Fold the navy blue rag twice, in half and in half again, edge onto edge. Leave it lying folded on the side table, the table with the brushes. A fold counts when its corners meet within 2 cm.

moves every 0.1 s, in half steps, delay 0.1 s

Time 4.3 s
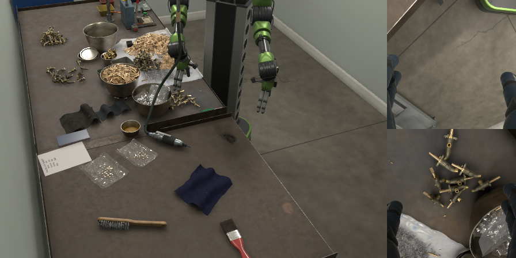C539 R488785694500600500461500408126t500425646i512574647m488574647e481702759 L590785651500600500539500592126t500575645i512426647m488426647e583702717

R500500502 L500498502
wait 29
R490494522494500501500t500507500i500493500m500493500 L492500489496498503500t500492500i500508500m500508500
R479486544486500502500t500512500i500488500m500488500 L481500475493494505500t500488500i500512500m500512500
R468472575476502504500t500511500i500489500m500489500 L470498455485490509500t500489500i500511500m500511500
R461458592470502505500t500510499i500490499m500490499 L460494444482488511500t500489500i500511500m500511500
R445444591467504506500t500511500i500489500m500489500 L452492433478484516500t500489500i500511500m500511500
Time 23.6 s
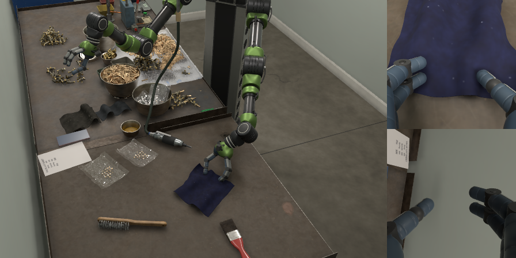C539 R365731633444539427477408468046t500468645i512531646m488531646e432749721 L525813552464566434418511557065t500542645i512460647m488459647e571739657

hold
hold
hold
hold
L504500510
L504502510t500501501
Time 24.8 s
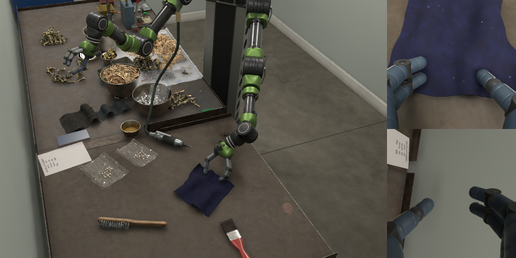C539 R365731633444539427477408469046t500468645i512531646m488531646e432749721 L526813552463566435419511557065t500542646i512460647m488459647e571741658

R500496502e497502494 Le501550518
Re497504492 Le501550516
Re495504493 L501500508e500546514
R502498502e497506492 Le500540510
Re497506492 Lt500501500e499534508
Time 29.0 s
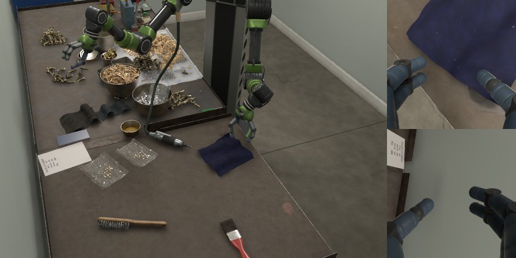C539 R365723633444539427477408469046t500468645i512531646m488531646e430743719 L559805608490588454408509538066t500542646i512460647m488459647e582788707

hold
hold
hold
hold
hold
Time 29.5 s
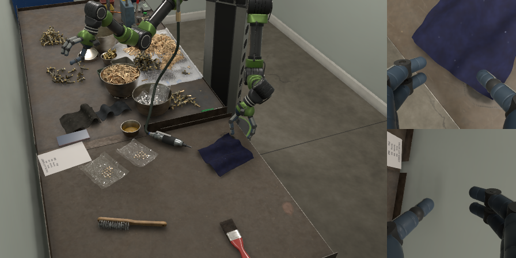C539 R365718633444539427477408468046t500468645i512531646m488531646e430738720 L559801608490589455408509538066t500542646i512460647m488459647e582783707

L495498495506500499500
L490498490513500496500
L480498479523502494500
L473500474531502493500
L468500469535502492500
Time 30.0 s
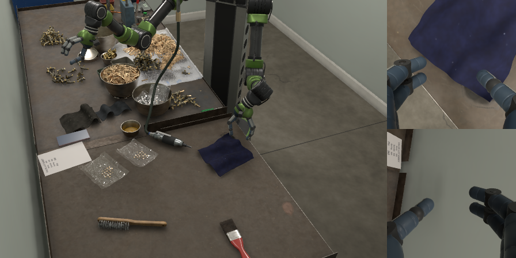C539 R365718633444539427477408468046t500468645i512531646m488531646e430738720 L557801606492593463408507539066t500542646i512460647m488459647e581780702

L466500469535502490500
L466498469531502491500
L469502471527502491500
L474524476525502494500
L483550483527500493500
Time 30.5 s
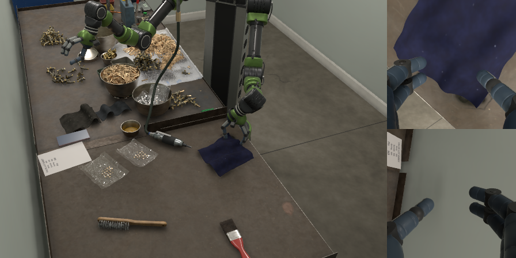C539 R365718633444539427477408468046t500468645i512531646m488531646e430738720 L549802599498599487409504542066t500542646i512460647m488459647e576769684

L490560492521500494500
L497552496514500498500
L500532502
hold
hold
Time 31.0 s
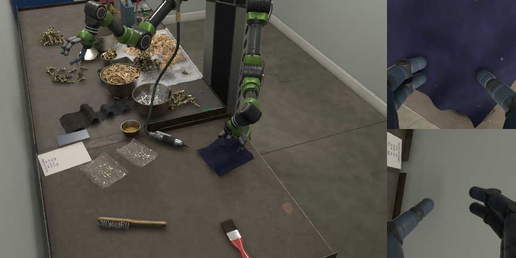C539 R365718633444539427477408468046t500468645i512531646m488531646e430738720 L548813598501600500409501542066t500542646i512460647m488459647e574761676

hold
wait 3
L500500500
hold
hold
hold
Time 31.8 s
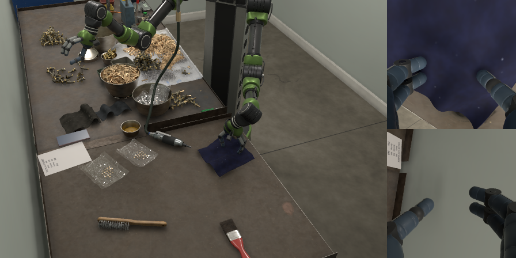C539 R365718633444539427477408468046t500468645i512531646m488531646e430738720 L548813598501600500409501542066t500542646i512460647m488459647e574761676

hold
L500500502500500498500
L500502502
L500504502
L503504504
L510506508500494500500
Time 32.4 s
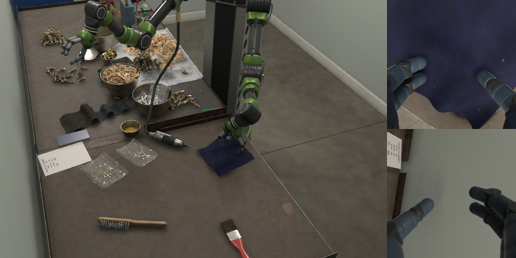C539 R365718633444539427477408468046t500468645i512531646m488531646e430738720 L548814597502600499409502542066t500542646i512460647m488459647e574761676

L517506515500486500500
L523506524500478500500
L528504530500472500500
L530504533500470500500i500499500
L532504533500470500500m500499500
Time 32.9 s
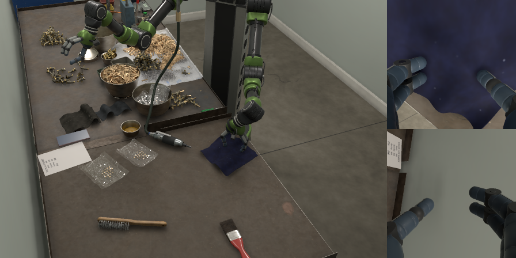C539 R365718633444539427477408468046t500468645i512531646m488531646e430738720 L551814601501600499405502530066t500542646i512460647m488460647e576766681

L530504531500472500500i500499499m500499499
L525504526500476500500
L516504520
L510504510502492500500i500499500m500499500
hold
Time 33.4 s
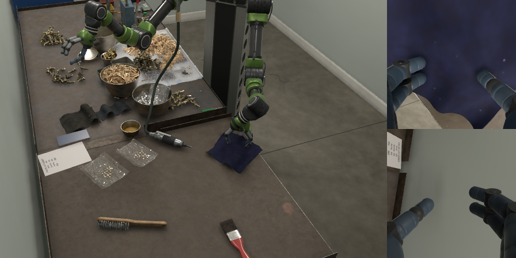C539 R365718633444539427477408468046t500468645i512531646m488531646e430738720 L556814606501600499401501513067t500542646i512459646m488459646e579773689

Li500500501
hold
L502500502m500500501
L502482502
L504462499498504498500t500499499
L511452482492514499500
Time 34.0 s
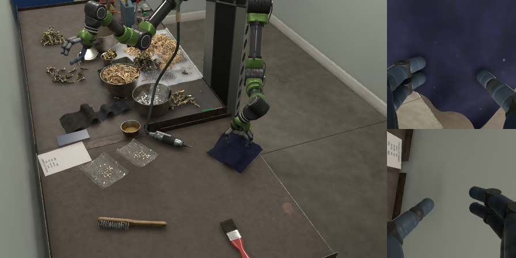C539 R365718633444539427477408468046t500468645i512531646m488531646e430738720 L557813606501600500401501512067t500542646i512459647m488459647e579773689

L518454464488524500500t500500499
L521468458486528502500t500500501
L519482460488528500500
L518490464490526500500
L518490464489524498500
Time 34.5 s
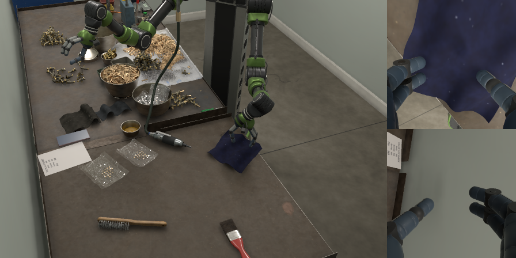C539 R365718633444539427477408468046t500468645i512531646m488531646e430738720 L560806599500600491404503529066t500542646i512459647m488459647e580769684

L523490457486528498500
L526488451483534497500
L524490451481532497500
L519490460483526495500
L512494478487516496500
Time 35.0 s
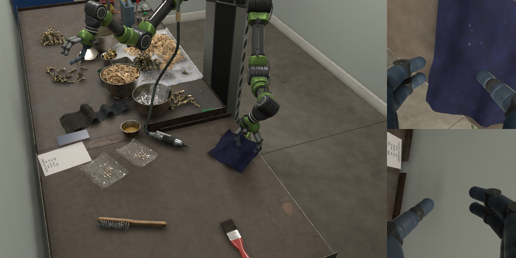C539 R365718633444539427477408468046t500468645i512531646m488531646e430738720 L565804588499598480413509549066t500542646i512459647m488459647e582762677

hold
hold
hold
hold
L500502502502500502500t500492500i500508500m500508500
L498506502506500501500t500488500i500512500m500512500
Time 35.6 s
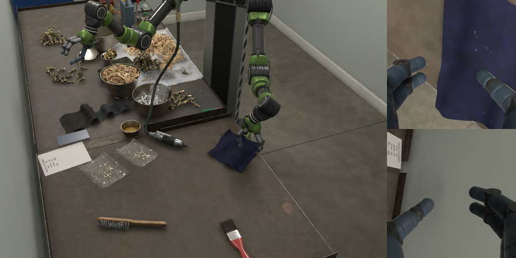C539 R365718633444539427477408468046t500468645i512531646m488531646e430738720 L566803586499597476416512553066t500542646i512459647m488459647e582761676

L498508502510500500500t500488500i500512500m500512500
L498510502514500498500t500496499i500503499m500503499
L498512502514500500500t500487497i500510498m500510498
L498512502514500500500t500496499i500503499m500503499
L498512502512500500500t500488497i500510498m500510498
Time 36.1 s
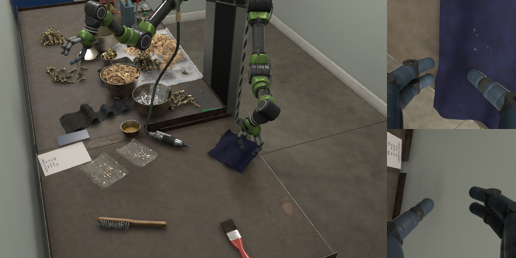C539 R365718633444539427477408468046t500468645i512531646m488531646e430738720 L566806586499599484416508554040t500528645i512471646m488471646e582757672

L498510502512500500500t500503501i500500501m500500501
L498512502512500500500
L498512500512500498500
L498512500512500498500
L498510502510500498500
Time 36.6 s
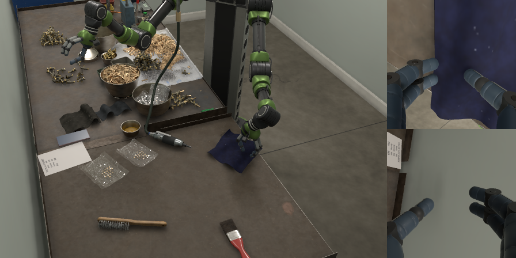C539 R365718633444539427477408468046t500468645i512531646m488531646e430738720 L565809586500600494416503554034t500526645i512475647m488475647e582751667

L501510504508500501500
L501510506
L501510504502500500500
L501512504
L501512504
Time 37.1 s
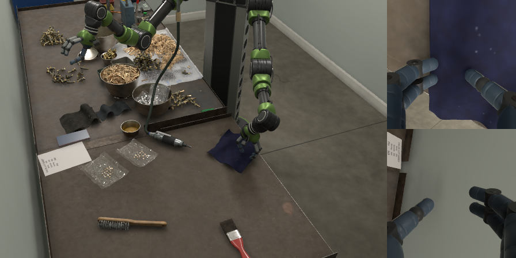C539 R365718633444539427477408468046t500468645i512531646m488531646e430738720 L565812586500600499416500555035t500526645i512475647m488475647e582746663

L501512504
L501510504
L499510504
L501498504
hold
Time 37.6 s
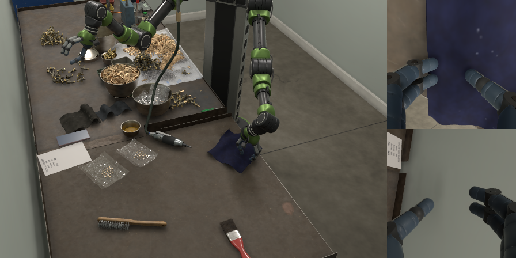C539 R365718633444539427477408469046t500468645i512531646m488531646e430738720 L565814586500600499416501555035t500526645i512474647m488475647e581744663

Lt500501501
hold
hold
hold
L499498504t500496500i500504500m500504500
L497500505t500495500i500505500m500505500
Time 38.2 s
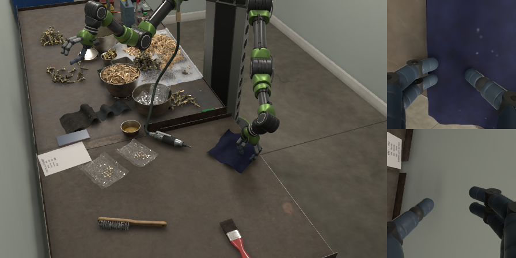C539 R365718633444539427477408468046t500468645i512531646m488531646e430738720 L565814586500600499416501555035t500526646i512474647m488474647e581744663

L495502507t500494500i500505500m500505500
L495502507t500495500i500505500m500505500
L495502507t500495500i500505500m500505500
L495504507t500495500i500505500m500505500
L495504507t500495500i500505500m500505500
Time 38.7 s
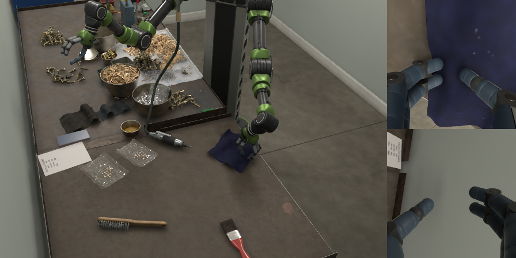C539 R365718633444539427477408469046t500468645i512531646m488531646e430738720 L564814587500600499416501555020t500519646i512481647m488482647e581745663

L493504509t500495500i500505500m500505500
L493504509t500495500i500506500m500505500
L495504509t500495500i500506500m500506500
L495504509t500495500i500506500m500506500
L495504509t500499499i500502499m500507499
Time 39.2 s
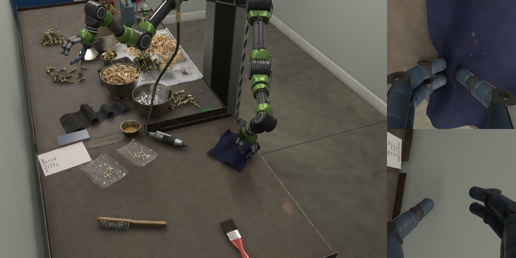C539 R365718633444539427477408468046t500468645i512531646m488531646e430738720 L563814587500600499416501555010t500513646i512485648m488487647e580747664

L493504509t500500499m500507499
Lt500501500m500507499
hold
Lm500506500
Lm500506500
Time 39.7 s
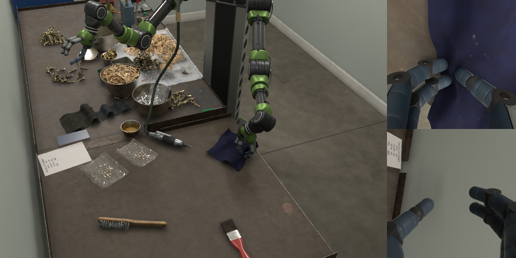C539 R365718633444539427477408468046t500468645i512531646m488531646e430738720 L562814588500600499416501555006t500513646i512486647m488494647e580748665

Lt500495498i500504499m500505498
Lt500484492i500513495m500512493
Lt500474486i500520491m500519489
Lt500473485i500521490m500521488
hold
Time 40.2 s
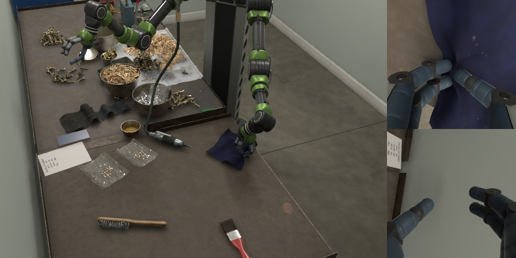C539 R365718633444539427477408468046t500468645i512531646m488531646e430738720 L562814588500600499416501555000t500511644i512492645m488496646e580748665

Li500516492
hold
L501500504498500500500
L499490508489500498500
L496480511479500496500
L493472516473498495500
L491466516470498493500
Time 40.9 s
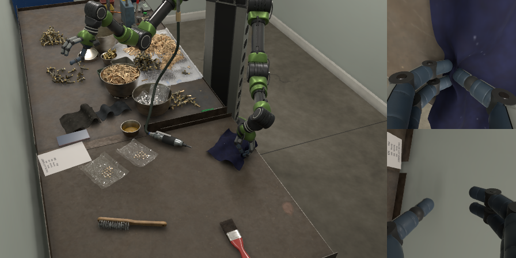C539 R365718633444539427477408468046t500468645i512531646m488531646e430738720 L562812589502600492416506554000t500510644i512493645m488496646e580754669

L489462518474498490500
L487460519478498488500
L487460517479496485500
L483462517481496483500
L477464518481496475500
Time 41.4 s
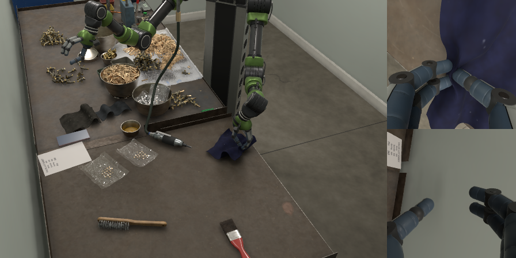C539 R365718633444539427477408468046t500468645i512531646m488531646e430738720 L559804592510596473416523550000t500510644i512492645m488496646e577766681

L473464521482494467500
L471466521483494462500
L470466524483492462500
L470468524483492460500
L471472521485494460500
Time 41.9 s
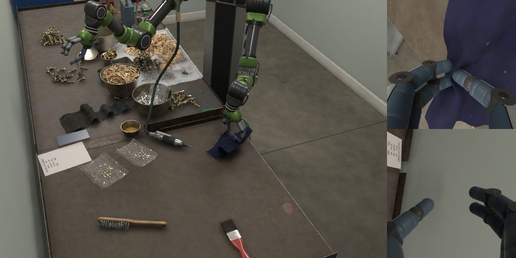C539 R365718633444539427477408468046t500468645i512531646m488531646e430738720 L554797596535586462424549541000t500510644i512492645m488496646e569770688

L471480521487494460500
L473492521489496459500
L473504521492496457500
L475510519492498457500
L475512519488498457500
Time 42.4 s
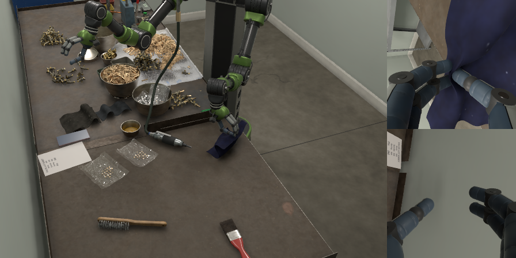C539 R365718633444539427477408468046t500468645i512531646m488531646e430738720 L548794600561567457442574534000t500510644i512492645m488496646e560771692

L473518521485500462500
L466534528484500468500
L461548531486500478500
L462552529
L472544523
